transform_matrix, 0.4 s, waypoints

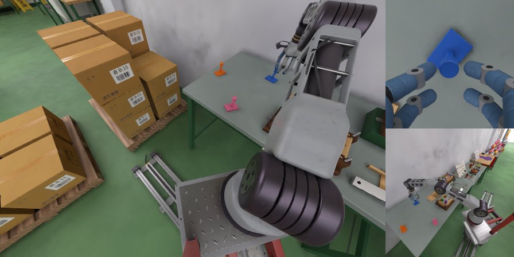R 891 -493 75, 0 0 -100, 92 -39 0, 31, tips 19 -23 146, 18 24 147, -18 25 147, -18 -25 147. Base. Camera 292 175 519, 54 -12 -83, -21 -98 0
matrix: 0.394 0.919 0.000 0.891 0.919 -0.394 0.001 -0.493 0.000 0.000 -1.000 0.075; gripper: 0.031; thumb: 0.019 -0.023 0.146; index: 0.018 0.024 0.147; middle: -0.018 0.025 0.147; ring: -0.018 -0.025 0.147
base: 0.000 0.000 0.000

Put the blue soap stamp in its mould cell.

matrix: 0.394 0.919 0.000 0.891 0.919 -0.394 0.000 -0.493 0.000 0.000 -1.000 0.070; gripper: 0.004; thumb: 0.019 -0.012 0.144; index: 0.018 0.009 0.143; middle: -0.018 0.009 0.144; ring: -0.018 -0.009 0.144
